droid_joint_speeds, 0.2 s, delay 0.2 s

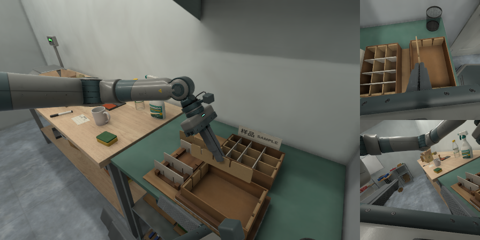R joints -4 11 6 133 -82 93 -17, 350 -59 230, -3 99 -13, 83 -5 -56, 128. L joints 66 23 -72 89 -99 64 -23, 657 -54 161, 8 -58 -81, -99 -14 0, 2. Torso joints 825. Camera 266 -288 573, 58 63 -51, 71 -70 -4

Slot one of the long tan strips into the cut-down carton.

[0.00, 0.00, 0.00, 0.00, 0.00, 0.00, 0.00, 0.00, -0.01, -0.07, -0.02, -0.09, 0.00, 0.00, -0.04, 1.00, 0.000]
